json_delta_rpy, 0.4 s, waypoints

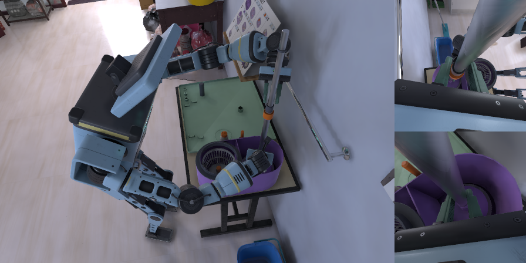R 626 53 907, 10 71 -70, 99 -15 -1, 24. L 630 62 1240, -5 -71 -70, -100 6 1, 33. Base. Camera 511 -683 1959, -15 62 -77, 99 14 -7

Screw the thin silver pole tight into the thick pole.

{"right": {"position": {"x": 0.2, "y": 0.2, "z": 0.2}, "rotation": {"roll": -0.3, "pitch": 0.0, "yaw": -0.1}, "grip": 0.01}, "left": {"position": {"x": -0.3, "y": 0.7, "z": 3.2}, "rotation": {"roll": 0.2, "pitch": 0.0, "yaw": 23.5}}, "base": {"forward": -0.1, "left": 0.0, "turn_left": 0.0}}
